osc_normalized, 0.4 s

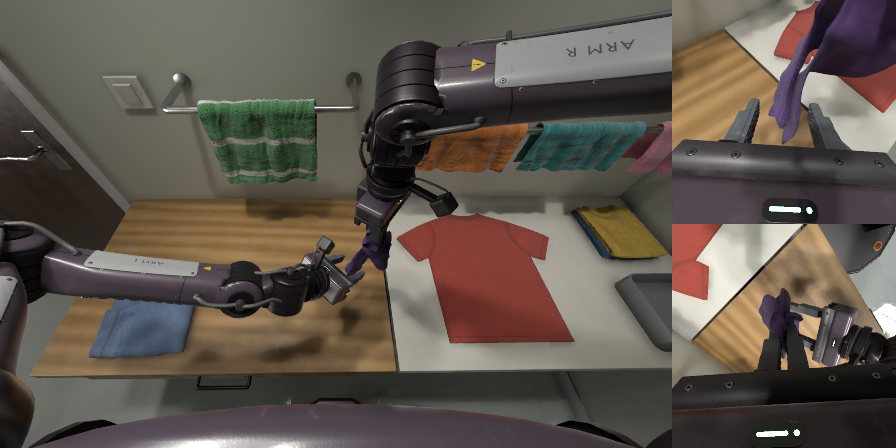R 430 -78 1138, 0 0 -100, -82 58 0, 6. L 449 -31 978, 56 -57 -60, -71 -71 0, 54. Base. Head 0 52. Camera 132 0 1553, 61 0 -79, 0 -100 0

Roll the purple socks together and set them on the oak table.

[0.000, 0.000, 0.000, 0.000, 0.000, 0.000, 0.87, 0.021, -0.017, -0.035, 0.000, 0.000, 0.000, 0.07, 0.000, 0.000, 0.000, 0.000, 0.000]
